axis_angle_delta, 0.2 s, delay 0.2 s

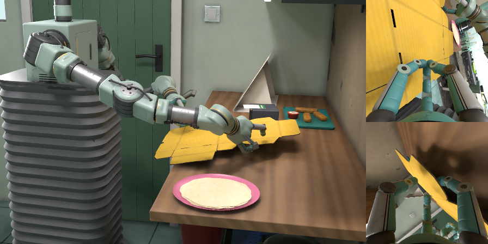R 757 -117 72, 45 78 -44, -83 19 -52, 45, tips 0 -30 147, 26 15 147, -26 15 147. L 474 89 45, 51 -73 -46, 23 -41 89, 0, tips 0 7 147, 7 -4 147, -6 -4 148. Base. Camera 808 -1656 558, -18 94 -28, 98 20 2

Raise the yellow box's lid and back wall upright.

right position: 0.0 0.0 0.0; gripper: 4.4; thumb: 0.0 0.0 0.0; index: 0.0 0.0 0.0; middle: 0.0 0.0 0.0
left position: 4.8 0.3 -2.1; rotation: -0.37 0.78 0.51 2.8; thumb: 0.0 -0.6 -0.3; index: -0.6 0.3 -0.3; middle: 0.7 0.5 -0.4
base: 0.0 0.0 0.0
